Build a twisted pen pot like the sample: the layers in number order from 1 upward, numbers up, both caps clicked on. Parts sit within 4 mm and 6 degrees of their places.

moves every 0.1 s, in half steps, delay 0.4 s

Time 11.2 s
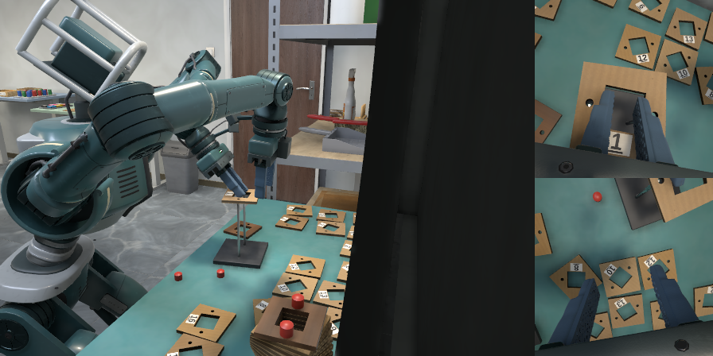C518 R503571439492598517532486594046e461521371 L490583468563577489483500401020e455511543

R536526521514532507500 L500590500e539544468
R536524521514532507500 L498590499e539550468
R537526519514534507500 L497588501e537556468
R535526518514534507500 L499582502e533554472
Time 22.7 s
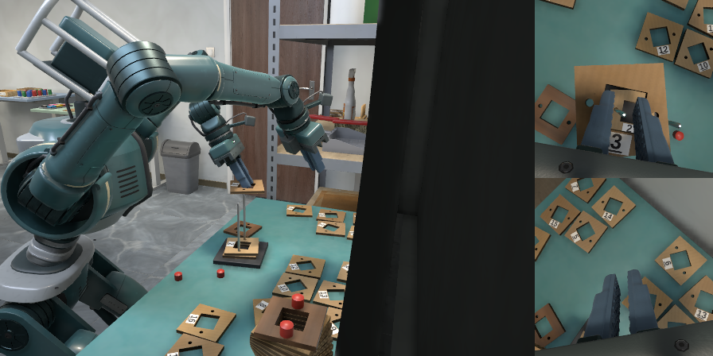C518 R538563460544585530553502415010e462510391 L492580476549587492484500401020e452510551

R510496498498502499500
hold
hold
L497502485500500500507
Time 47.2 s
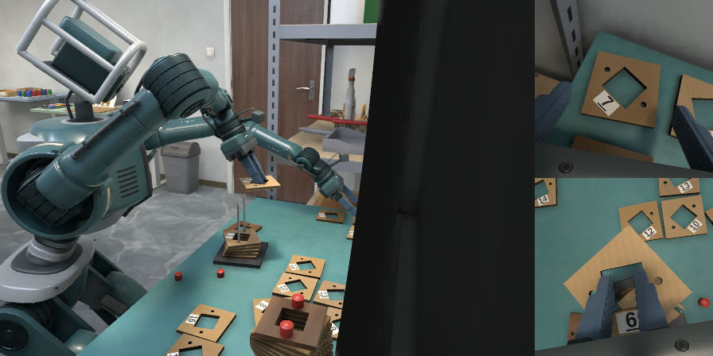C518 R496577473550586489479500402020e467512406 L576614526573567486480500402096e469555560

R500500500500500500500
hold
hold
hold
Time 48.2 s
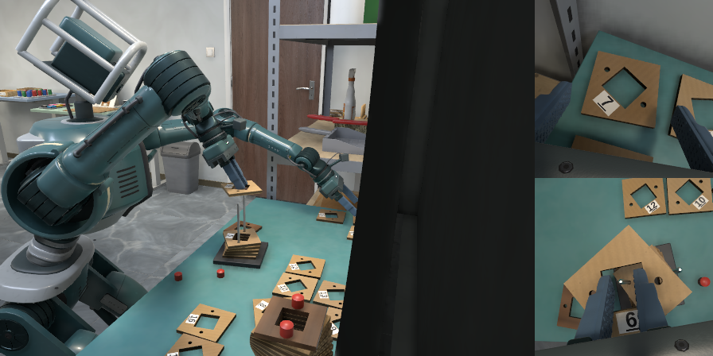C518 R489581473549587491482500402020e467512406 L576614526573567486481500402096e469555560

R500514500
R500518500 L503502499
R500530500 L510506498
R500546500 L519512494
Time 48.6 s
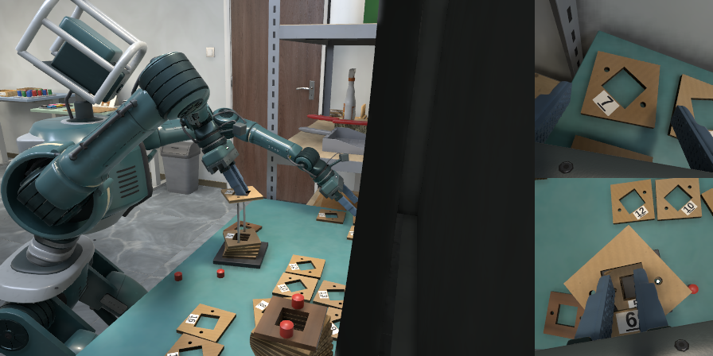C518 R490583468550586491482499402020e467513402 L576614526573567486481500402096e469555560

R500566500 L526518493500502500500
R500582500e523528525 L530524491
R502588501e524534533 L525530495
R502584501e524538528 L518532496
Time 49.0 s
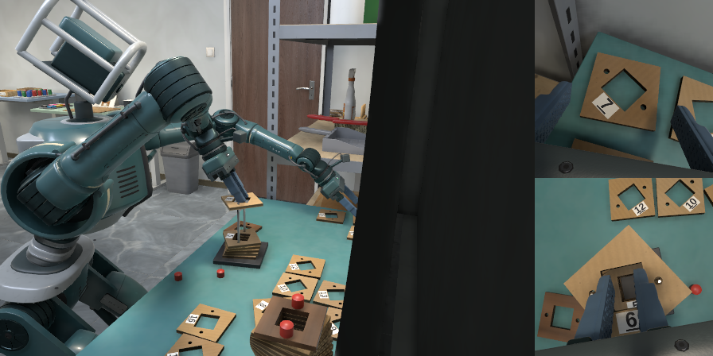C518 R490589468550586491482499402020e468514403 L577614526573567486480500402096e469556559

R500554500e516526517 L510520498
R500522500 L505508498
R500504500
hold
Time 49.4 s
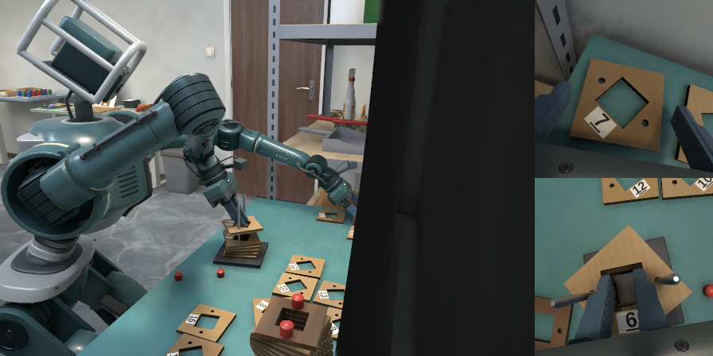C518 R490608468550586490482499402020e474523410 L583621525573567485480500402096e473565551

hold
R500502500500500500490 L500500500500500500484
hold
hold
hold
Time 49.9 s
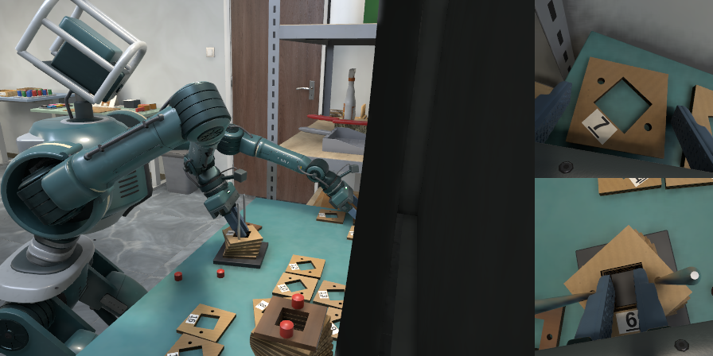C518 R490611468550586491482499402020e475524411 L584622524573567485480500402096e473566550

hold
hold
R500468500
R500436500 L500498500500500500504
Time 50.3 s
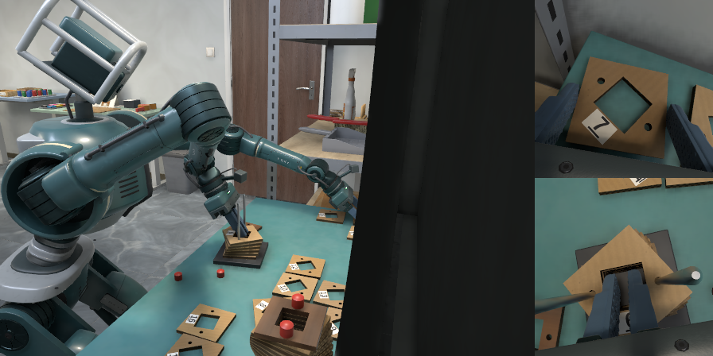C518 R490611468550586491482499402010e475524411 L584622524573567485480500402083e473566550

R498414499 L500488500
R500406500 L498478499
R501400498 L485462490500496500500
R504400493500502500500e465460468 L469450477500494500500
R515408476500508500500 L447448463499490502500
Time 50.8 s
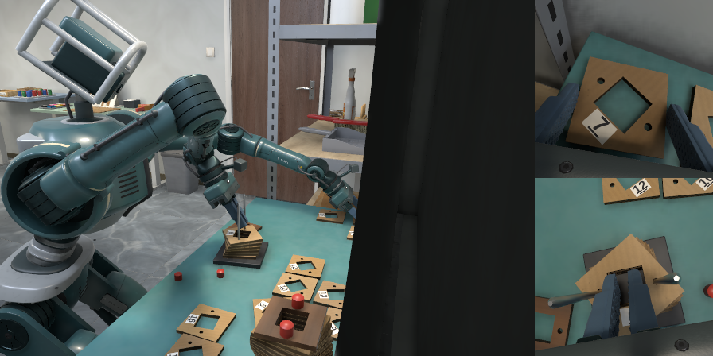C518 R490600468550586491482500402010e472519407 L584621524573567485480500402083e473565550

R530420459500514500500 L430454457499488502500e479426527
R545446440500518500500 L425458450500486500500e479442523
R554470427500522500500 L424458447500484500500
R559492418500524500500 L422458446499484502500
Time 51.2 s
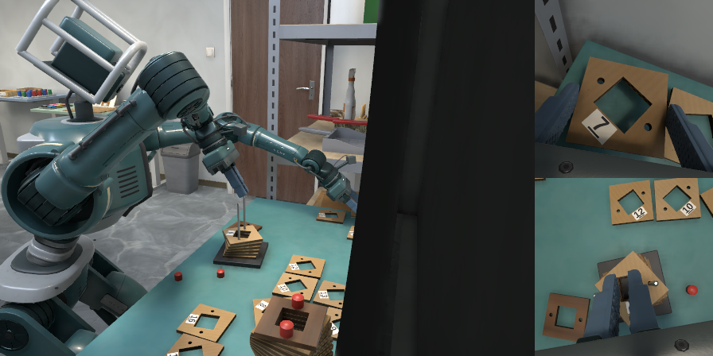C518 R491578466550586490480500402010e465511399 L577611520573567488484500401083e471553555

R559506418500524500500 L422460446499482502500
R559516418500522500500 L422460446500482500500
R559520418500522500500 L422460446500482500500e495456475
R559524418500520500500 L422460446499482502500
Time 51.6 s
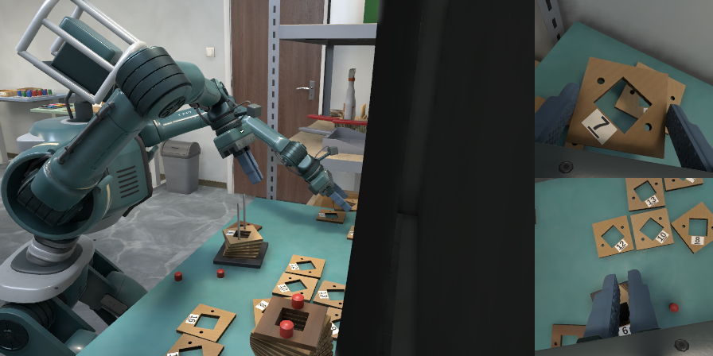C518 R501570453547587483467500406010e463511391 L563603510575566495494500400083e468544558

R555522425501518498500e499522468 L422460446499482502500
R546520438498512499500e497514476 L420460445499480502500
R531512458498506499500 L419460447501480503500
R516506479 L419464447501482503500
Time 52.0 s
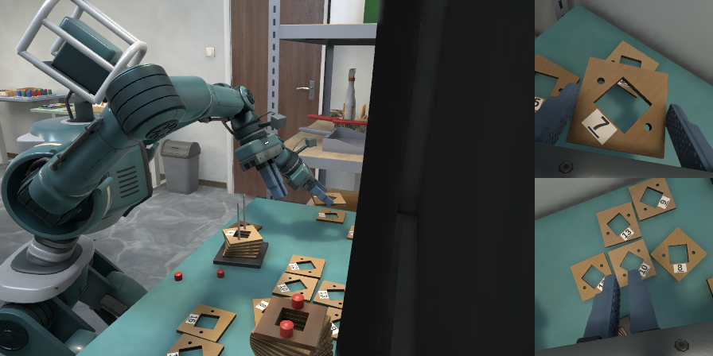C518 R515574433543587475450500413010e462518378 L543593497575566506508500400083e465533555

R505502494 L419466444500482500500
L419470444500482500500e494464434
L417476443501484503500
L415482442501484503500
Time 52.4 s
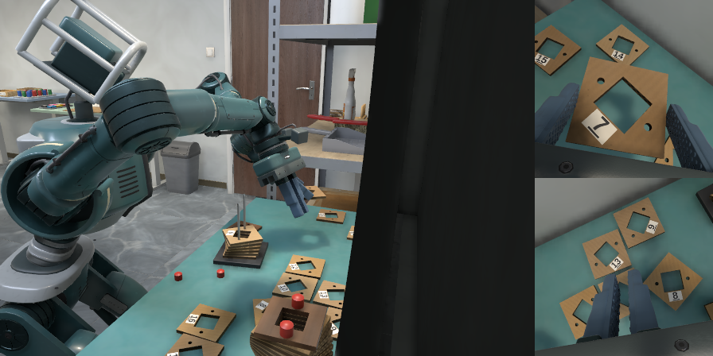C518 R522578423541587472445500416010e462521374 L526585486573567516522500402083e465524545

L417488443500484500500e484470422
L417494443500486500500e480472417
L418500446500488500500
R500500500 L433504456499492502500
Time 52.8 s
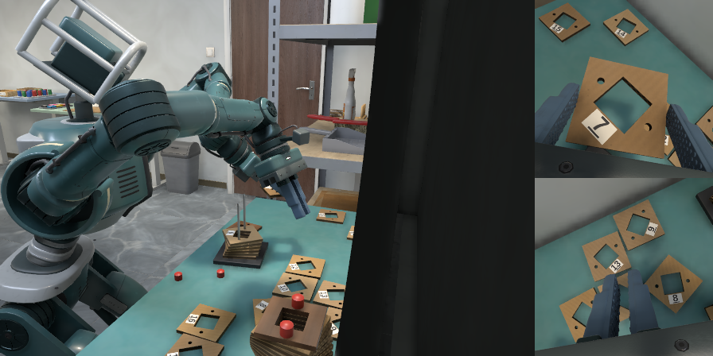C518 R522578423542587472445500416010e462521374 L508580474570567526535500406083e464518530

L452502466499496502500
L475502483500498500500
hold
hold
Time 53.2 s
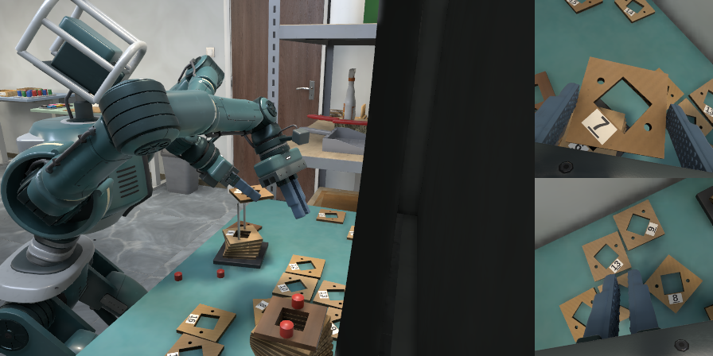C518 R522578423542587472445500416010e462521374 L491579462567567532543500410083e460514514

hold
L502502517
L503504533501500503500
L504506540
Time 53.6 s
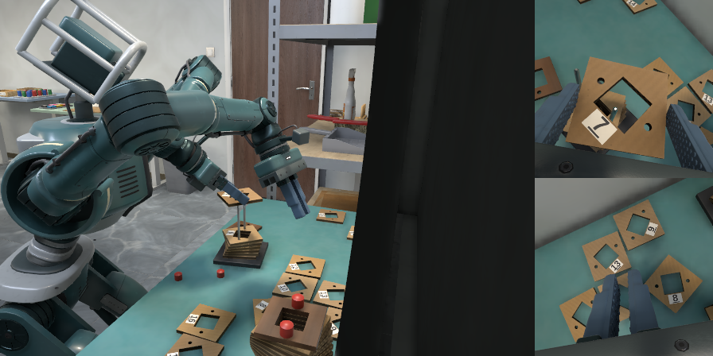C518 R522578423542587472445500416010e462521374 L488579460567567532543500410083e460514511

L503508538
L501508523
L500510509
L500514500
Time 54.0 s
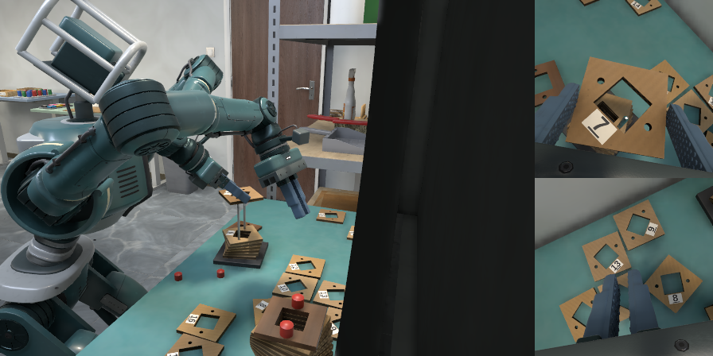C518 R522578423542587472445500416010e462521374 L488580466566567532543501410083e460514517

L498518499
L500530500
L500546500
L500562500
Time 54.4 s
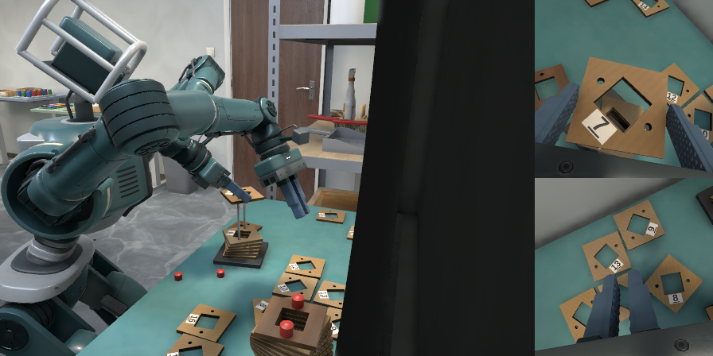C518 R522578423542587472445500416010e462521374 L488582469566567533544501410083e461514519

L498574499
L498578499
L498576499
L500550500
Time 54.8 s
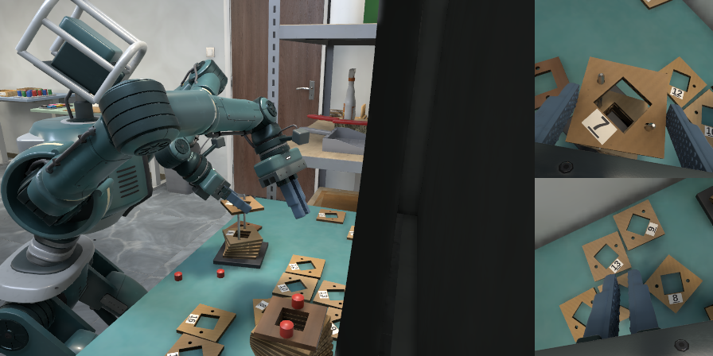C518 R522578423542587472445500416010e462521374 L488590469566567533544501410083e463517517

L500520500499500502513
hold
L500500500
hold
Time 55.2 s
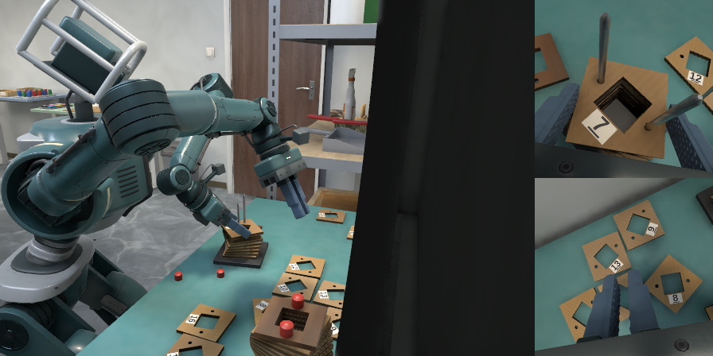C518 R522578423542587472445500416010e462521374 L488607469567567533544501410083e468527510

hold
hold
L500466500e488476510
L500430500
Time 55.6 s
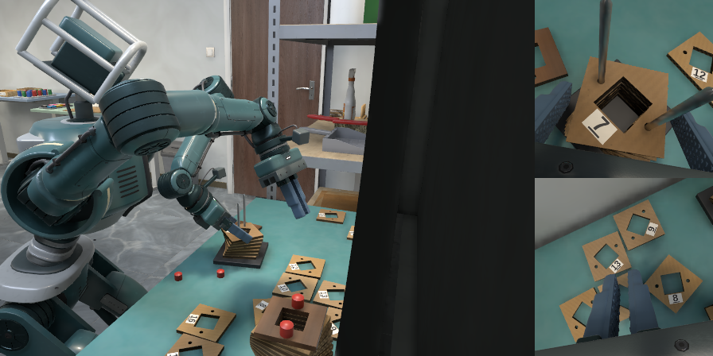C518 R522578423542587472445500416010e462521374 L488607469566568533544501410096e468527510

L500406500
R498502499 L504400502
R491516495 L520404510499504502500
R483536489 L535414520500512504500
R473558483 L554444530500522509500
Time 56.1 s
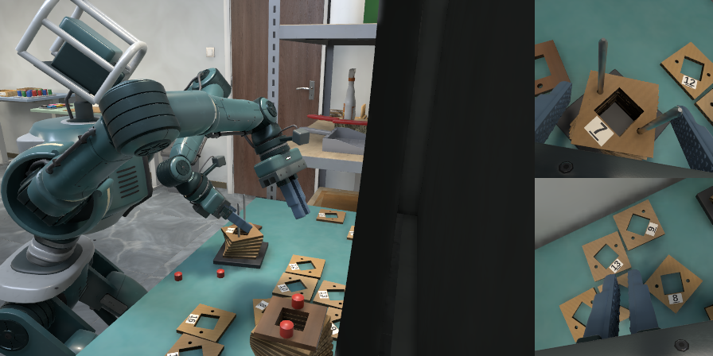C518 R522578423542587472445500416010e462521374 L488595469566568532543501410096e464520515

R465576477 L566474537499530511500
R459584474 L570494539498534512500
R458584476e498528474 L565500536500534513500e498524582
R458584476502502501500e499528477 L563500535500534513500
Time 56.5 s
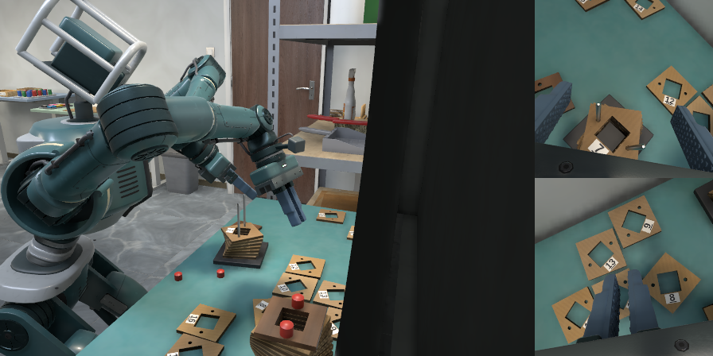C518 R520583421542586472445500416010e462522372 L493578472566570528538502407096e461514524

R460580477 L561502534500534513500
R467566481500500500500e504542479 L561504534499534515500
R478546486e504542479 L561502534497534514500
R489524492 L566502539498534512500
